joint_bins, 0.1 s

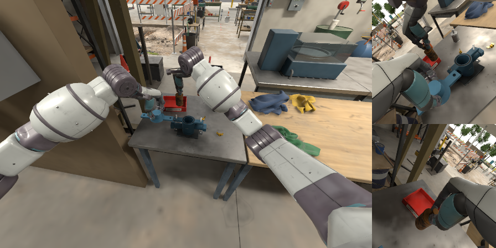R joints 77 22 -35 90 29 -85 27, 891 -122 199, 6 1 -100, 99 11 6, 0, tips 21 44 152, 24 73 154, 9 55 79. L joints 86 36 -60 107 55 -74 25, 738 24 184, -1 0 -100, -81 59 0, 36, tips 22 -29 153, 34 -87 155, 8 -85 154. Torso joints 462. Base. Head -12 45. Camera 205 -17 623, 69 -15 -71, -21 -98 0

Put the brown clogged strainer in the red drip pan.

134 122 127 111 127 136 123 0 128 128 128 128 128 128 128 128 128 128 128 128 128 128 128 128 46 128 128 128 128 128 128 128 128 128 128 128 128 128 128 128
